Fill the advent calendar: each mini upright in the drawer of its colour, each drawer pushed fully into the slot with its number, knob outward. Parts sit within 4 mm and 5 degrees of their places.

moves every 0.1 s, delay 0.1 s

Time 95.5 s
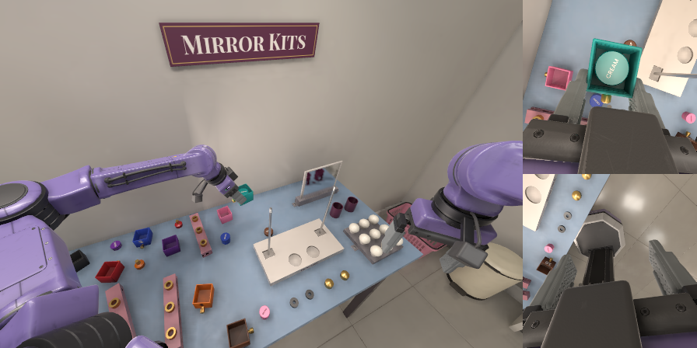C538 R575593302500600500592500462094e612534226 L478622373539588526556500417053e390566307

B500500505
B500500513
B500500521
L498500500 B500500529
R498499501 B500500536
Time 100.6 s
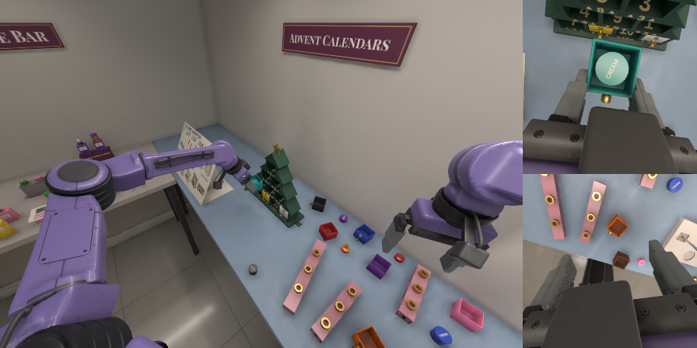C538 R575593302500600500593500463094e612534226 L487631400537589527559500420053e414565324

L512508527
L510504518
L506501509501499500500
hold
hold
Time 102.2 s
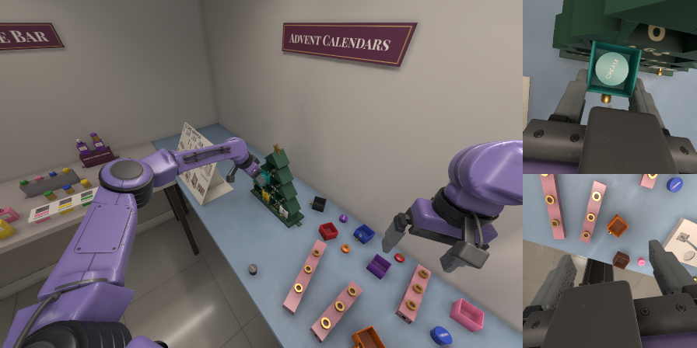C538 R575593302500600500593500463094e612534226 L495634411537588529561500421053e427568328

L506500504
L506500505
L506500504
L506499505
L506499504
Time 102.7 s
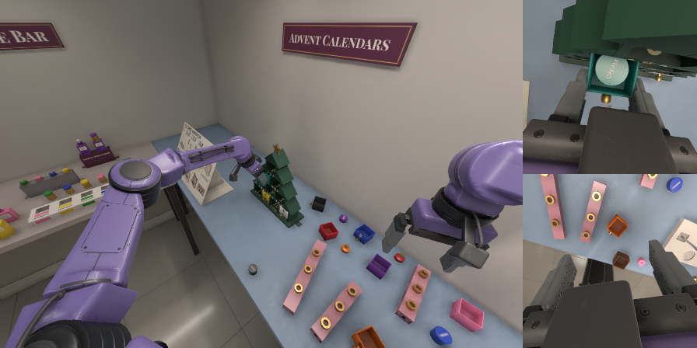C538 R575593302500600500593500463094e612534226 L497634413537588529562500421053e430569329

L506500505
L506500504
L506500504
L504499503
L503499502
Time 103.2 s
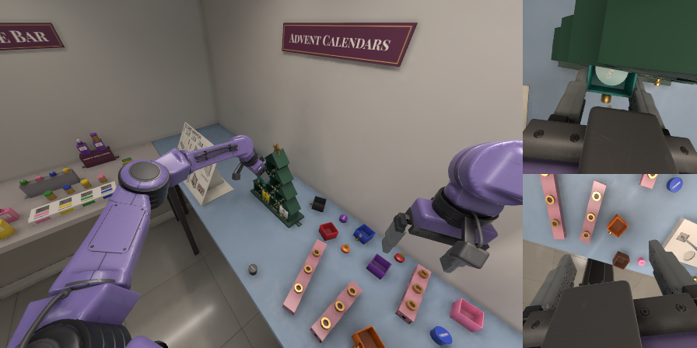C538 R575593302500600500593500463094e612534226 L500634415537588529562500421053e434570330

hold
hold
hold
L499500500500500500511
hold
hold
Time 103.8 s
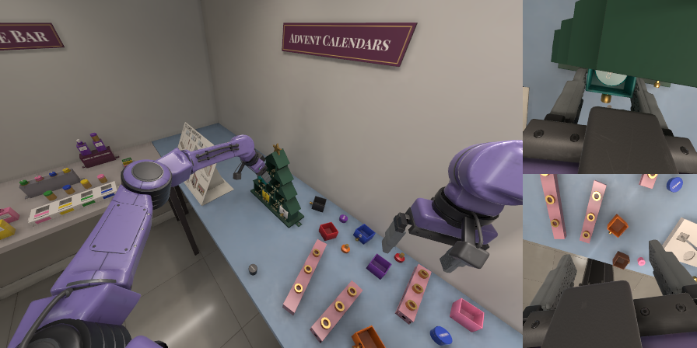C538 R575593302500600500593500463094e612534226 L500634415537588529562500421064e435570330

L500500500
L499500499
L497501497
L492503494
L487505490
L484506488
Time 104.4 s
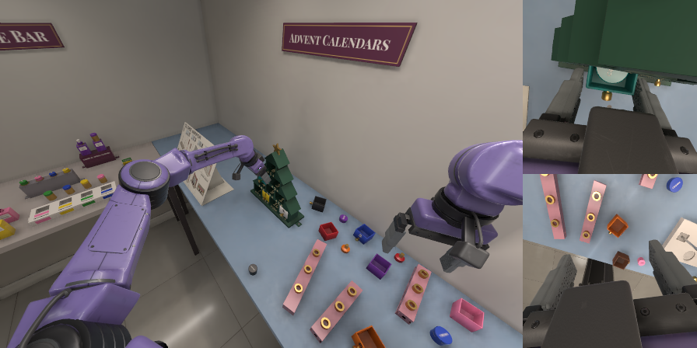C538 R575593302500600500593500463094e612534226 L499635414537588529562500421064e431569330

L485506489e479500496
L489504492
hold
L498501498
hold
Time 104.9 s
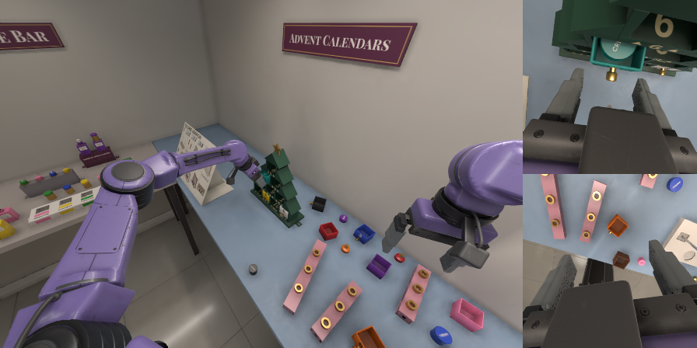C538 R576593302500600500593500463094e613534226 L494637411537588529562500421064e426569328

hold
hold
hold
L500500500500501500466
hold
hold
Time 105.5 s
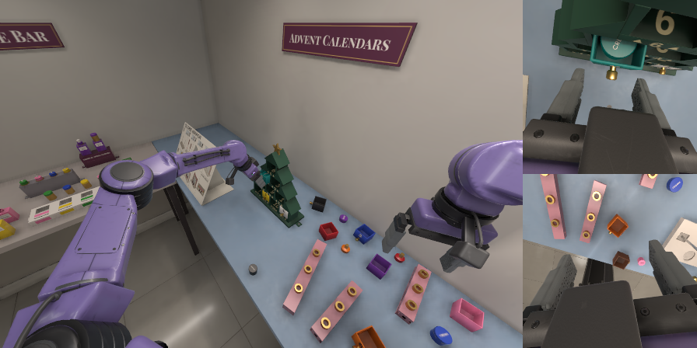C538 R575593302500600500593500463094e613534226 L494637410537588529561500421031e425569328

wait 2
L502499501
L505499503
L507500505
L509500506
L509500507
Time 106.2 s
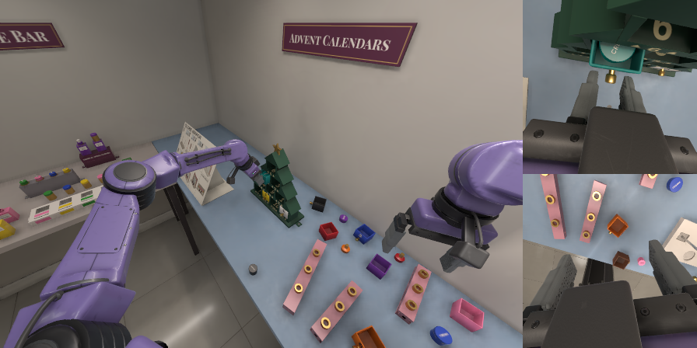C538 R575593302500600500593500463094e613534226 L495637412537588529561500421030e428570329

L509500507
L510500507
L509500507
L508500506
L506500505
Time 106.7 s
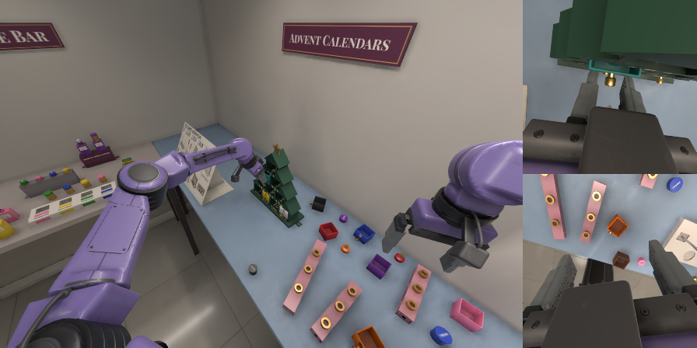C538 R575593302500600500593500463094e612534226 L499637414537588528561500421030e434572330

hold
hold
L497499498
L494499495
L489500492
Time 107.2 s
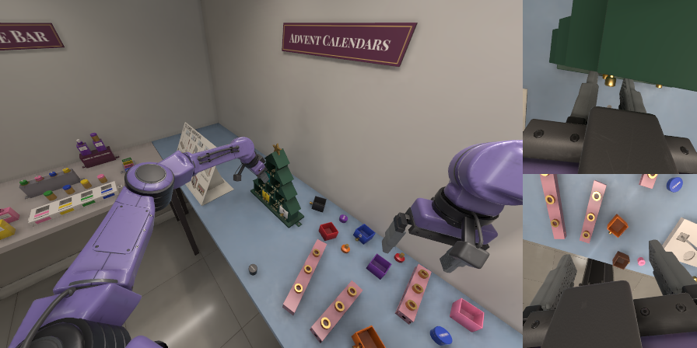C538 R575593302500600500593500463094e612534226 L500637415537588529561500421030e434571330

L486500489
L489500491
L493499494
hold
hold
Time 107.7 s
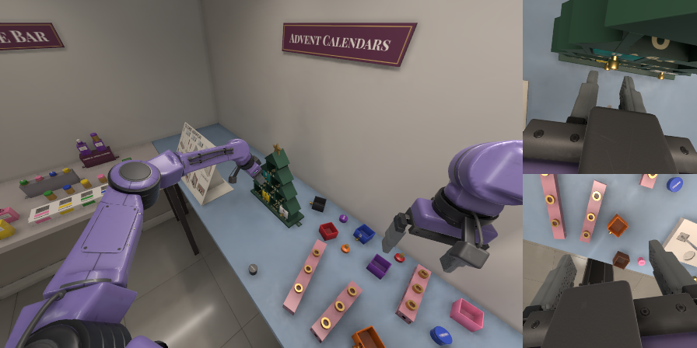C538 R576593302500600500593500463094e613534226 L496637412537588529561500421030e429569329

hold
hold
R503502500500503500478 L495500497500500500540
R506506499500506500500 L490499491500500501540
R514513499500512500500 L484496480500500501540e472493492
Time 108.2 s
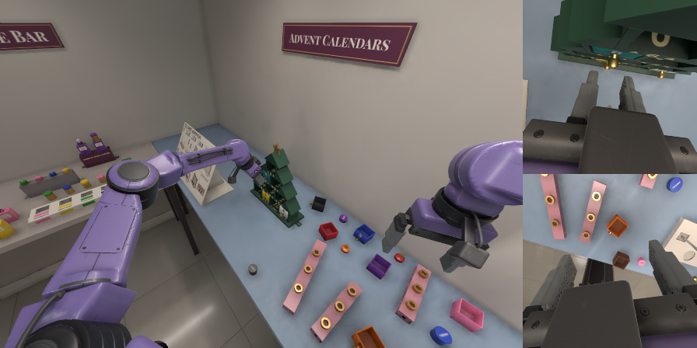C538 R576594302500600500592500461072e613534226 L495637411537588529561500421047e427569329

R522519498500518500500 L481490469
R533528498499525500500 L477485455
R542536497499531501500e513516490 L475480445
R551544497499537501500e515520489 L474478437499500500500
R557549496499541501500e516523489 L475477435
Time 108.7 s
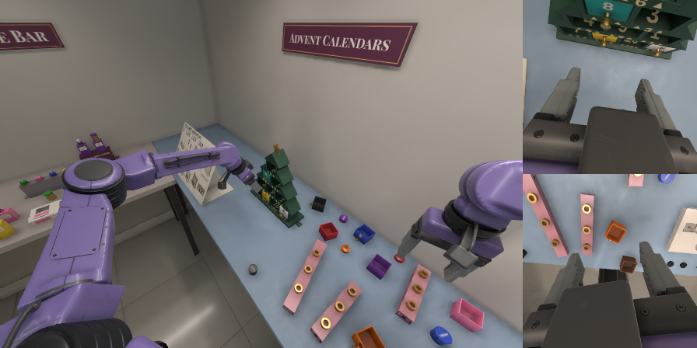C538 R588604301499600499575500434072e617539223 L486632396536588529561501421071e407563320

R560552496499544501500e515522490 L475476435
R561554496500544500500e514522492 L474477435
R562554496500545500500e512521495 L473477435
R562555495500545499500e510520498 L473477436
R563555496500545499500e508519503 L475478439
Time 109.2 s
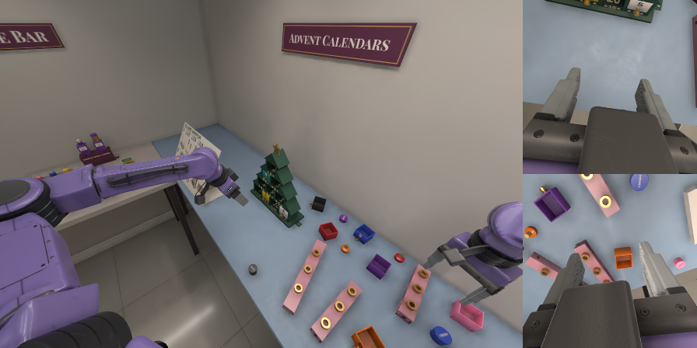C538 R613626300497600499522500403072e622548220 L475622369537588529561501421071e385568302

R563555496500544498500e507519508 L477480445
R563555497500544498500e505519514 L483485457
R562554498500544498500e504520519 L488490470
R558550499500541498500e502520522 L493495484
R552545500500537498500e501521523 L496498493
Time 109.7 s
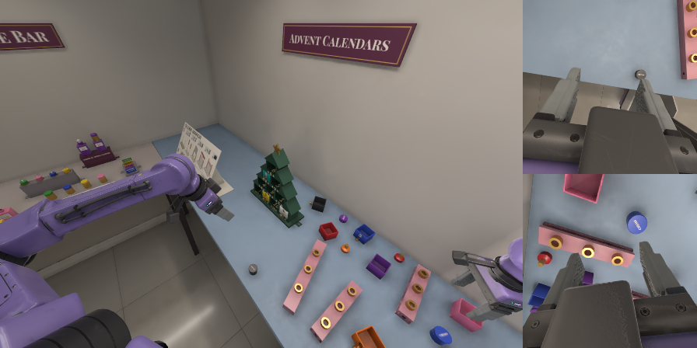C538 R638649299498600500460499408072e625556227 L468615350537588529561501421071e377580290

R542537500500530498500
R533530500500524498500 L499499500500500500500
R522521501500516498500
R513514501501510499500
R506508501
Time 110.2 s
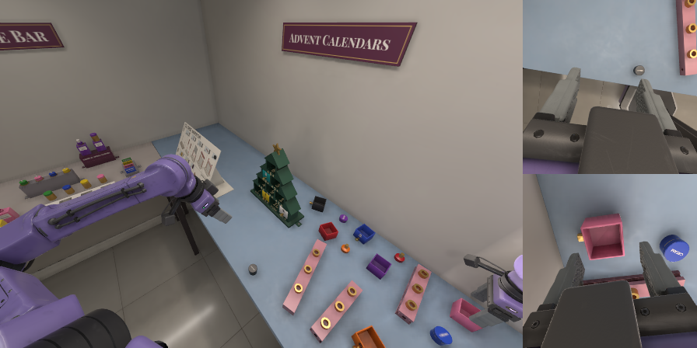C538 R653662298500600499429499430072e624563234 L467614349537589529561500421071e377581289

hold
hold
hold
R499505500
R499511500499499500500
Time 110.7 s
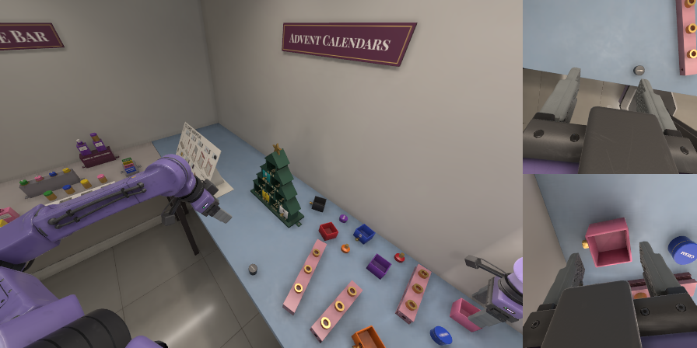C538 R654664298500600500427500432072e624563234 L467614349537589529561500421071e377581289

R499520500
R499525501
R500523501500499499500
R500517501
R500510500
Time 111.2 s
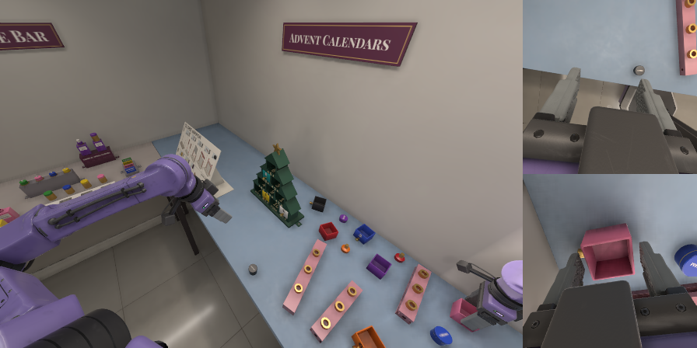C538 R654673298500600499428500431072e624568238 L467614349537589529561500421071e377580289

R499504499500500500500 L500500499
R500501500
R500500500
hold
hold
R500500499500500500480
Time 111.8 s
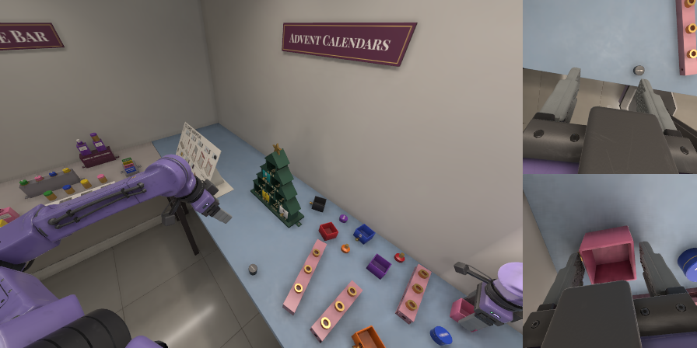C538 R654674298500600499428500431072e624568239 L467614349537589529561500421071e377581289

hold
hold
R500500500
R500497500
R500491500e502497494
R500487501500497500500
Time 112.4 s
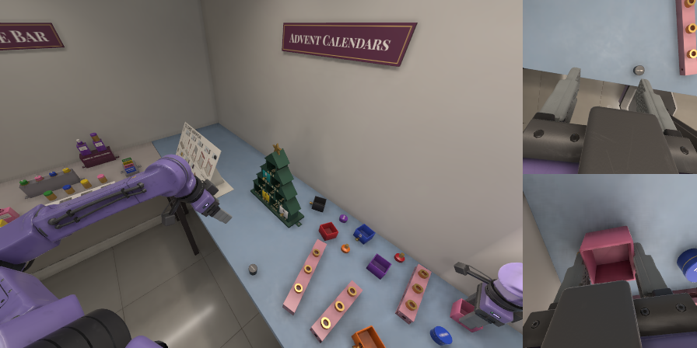C538 R654673298500600499428500431055e624568238 L467614349537589529561500421071e377580289

R499486501500492500500
R496486501500484500500
R490484503500476500500
R482481506500470500500
R474479508500466500500e501489490
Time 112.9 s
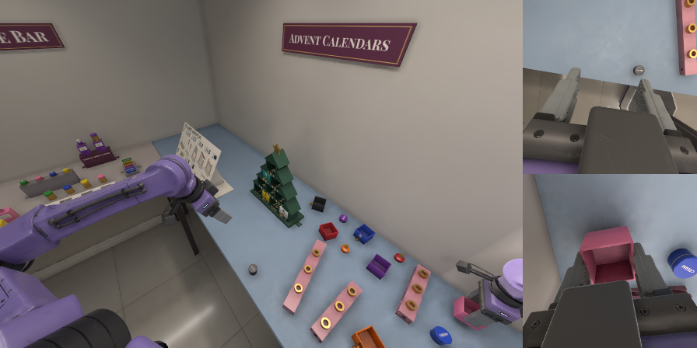C538 R652668299500600500443500418055e624565235 L467615349537589529561500421071e377581289

R466476509500464500500e501489490
R460474511500463500500
R454473512500463501500
R450473513500463501500
R448473514499463500500e496487501
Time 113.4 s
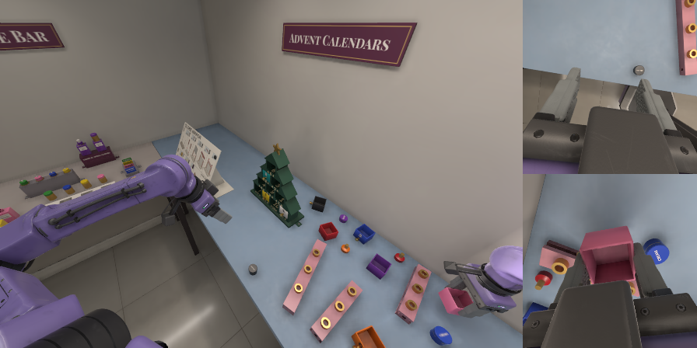C538 R637657303500600500491500400055e624559232 L467614349537589529561500421071e377581289

R448473514499462500500
R448474514500462500500
R448474513500462501500
R448474513500463501500
R448474513499463501500e492490512
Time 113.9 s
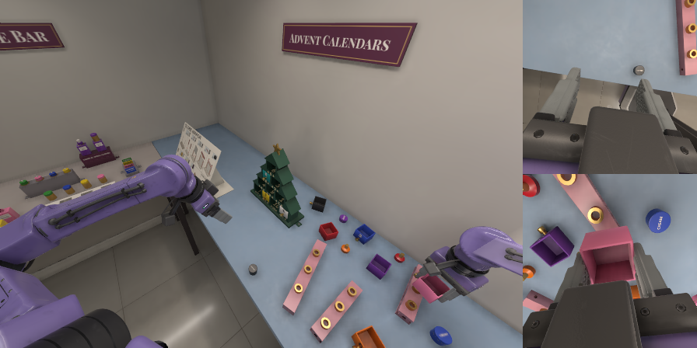C538 R615646309501600500545500411055e621554234 L467614349537589529561500421071e377581289

R447474514499463500500e491491514
R446474514500463500500
R446474515500463500500
R446474516500463501500
R446474516500463501500e485493523
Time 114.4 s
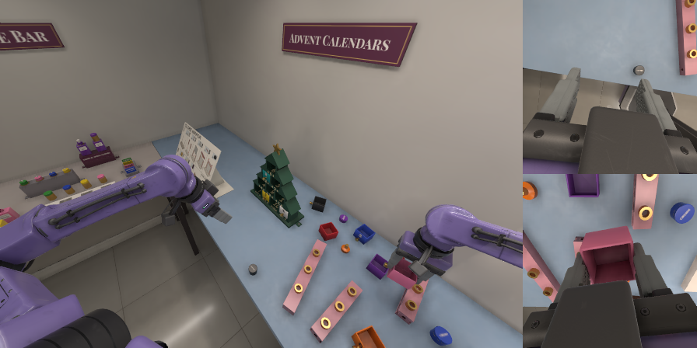C538 R593635315501600500584499446055e616549242 L467614349537589529561500421071e377581289

R449476515500463501500e485496522
R455479514500463500500e486498521
R463482512500463500500e488500519
R471486509500465500500e491502515
R480490506500468501500
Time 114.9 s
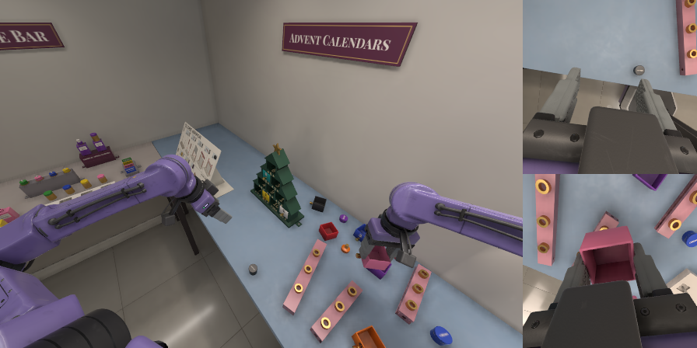C538 R574626321501600500600499497055e611548250 L467614349537589529561500421071e377580289

R487494504500473501500
R493496502500480501500
R497498501500488500500
hold
hold
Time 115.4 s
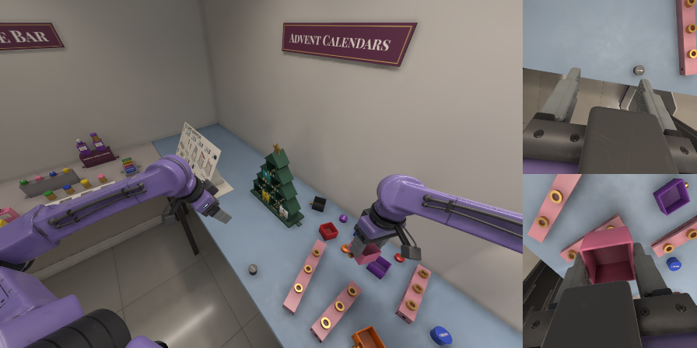C538 R569624322500600500596500529055e610549252 L467614349537589529561500421071e377581289

hold
hold
R500500500 B500500497
L500500500 B500500487
B500500472
L502500500 B500500456
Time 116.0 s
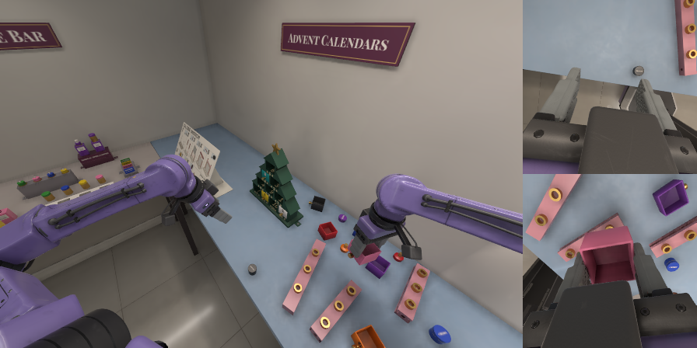C538 R569624322500600500596500530055e611549250 L467614349537588529561500421071e378581291

R503500499 B500500444
B500500436
B500500430
B500500427
L500500500 B500500427
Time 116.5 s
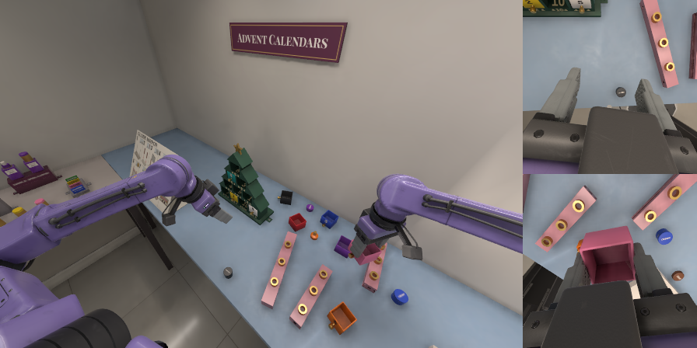C538 R569624322500600500596500529055e611549248 L467614349537589529561500421071e379580293

R500500499 B500500431
B500500437
B500500447
L499499499 B500500459
R498499500 B500500473
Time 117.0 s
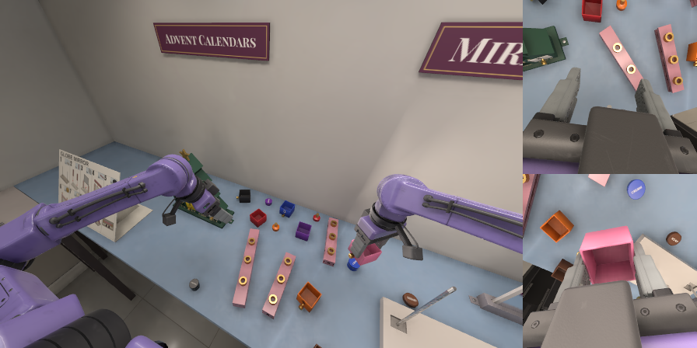C538 R569624322500600500596500529055e610549250 L467614349536589529561500421071e378580291

B500500487
R497499501 L497500500 B493500497
B479500501
B463500501
B453500500
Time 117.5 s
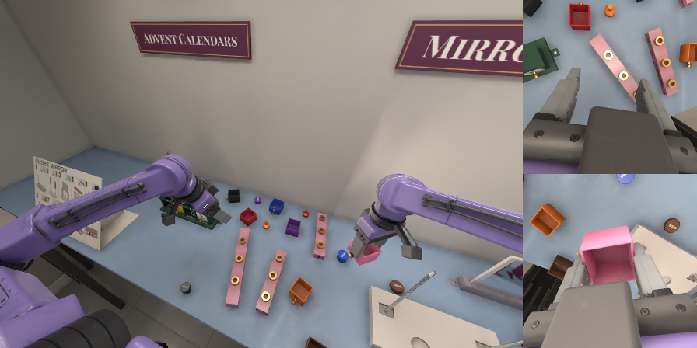C539 R569624321500600499596500529055e608549247 L467615348536589528561500421071e375580284

B449500499
B453500499
B464500499
B481500500
B495500494
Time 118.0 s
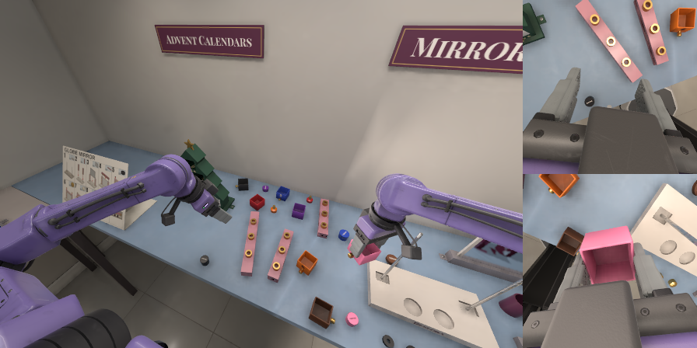C538 R569623323500600501596499529055e611549254 L467614350537588529561501421071e378581291

B501500481
L503501503 B502500462
R502500498 L503499498 B501500447
B500500439
R502499497 B499500440
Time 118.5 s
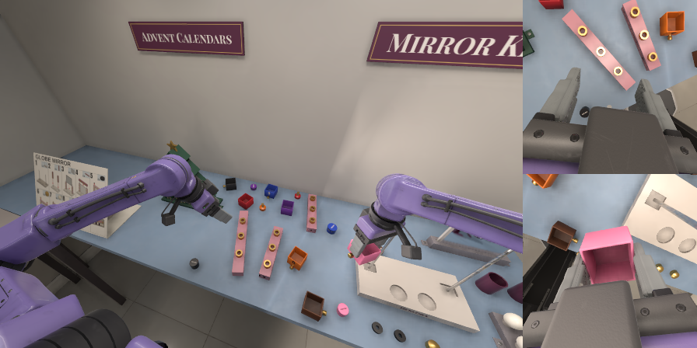C538 R569624322500600500596500529055e611549248 L467614349537589528561500421071e379580292

B499500447
B500500461
B500500479
hold
R498500500 L497500500
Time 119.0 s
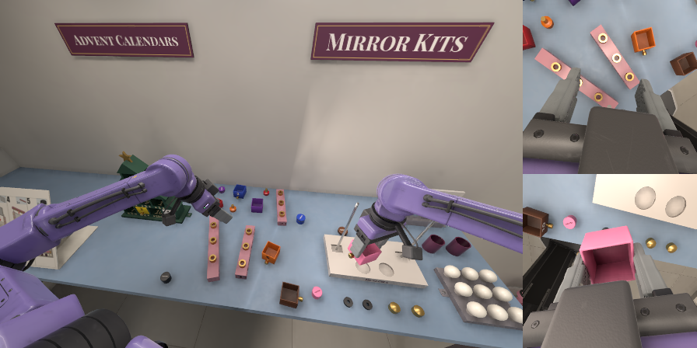C538 R569624322500600500596500529055e610549251 L467614349536589529561500421071e377580289

hold
L499500500
hold
hold
hold
